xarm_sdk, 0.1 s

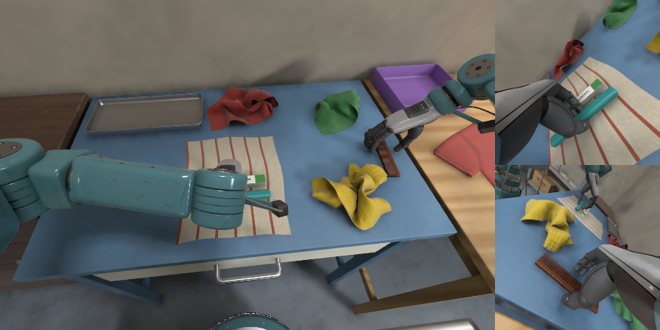R 528 -404 799, 0 0 -100, 10 99 0, 52, tips 15 13 124, 21 80 125, 4 80 125. L 426 -1 804, 1 0 -100, -100 0 -1, 16, tips 15 -30 124, 21 -61 125, 4 -61 125. Base. Head -6 54. Camera 177 -7 1263, 58 -6 -81, -10 -99 0
right.set_servo_cartesian([528.5, -403.6, 798.7, -180.0, 0.0, 174.1])
right.set_gripper_position(458)
right.move_thumb(14.8, 13.4, 124.5)
right.move_index(20.9, 80.0, 125.5)
right.move_middle(3.7, 80.4, 125.5)
left.set_servo_cartesian([426.4, -0.9, 804.3, -179.4, 0.1, -90.2])
left.set_gripper_position(138)
left.move_thumb(15.5, -30.1, 124.2)
left.move_index(21.2, -60.6, 125.3)
left.move_middle(3.9, -60.7, 124.5)
base.move(0.0, 0.0, 0.0)
head.move(-5.8, 54.3)

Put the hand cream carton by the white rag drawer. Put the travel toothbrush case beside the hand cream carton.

right.set_servo_cartesian([528.5, -403.7, 794.7, -179.9, 0.0, 174.1])
right.set_gripper_position(461)
right.move_thumb(14.8, 13.2, 124.4)
right.move_index(20.8, 80.2, 125.5)
left.set_servo_cartesian([426.2, -1.9, 797.3, -179.8, 0.0, -90.4])
left.set_gripper_position(8)
left.move_thumb(16.0, -39.2, 122.3)
left.move_index(20.5, -53.9, 123.4)
left.move_middle(4.2, -59.3, 123.7)
base.move(0.1, 0.1, 0.0)
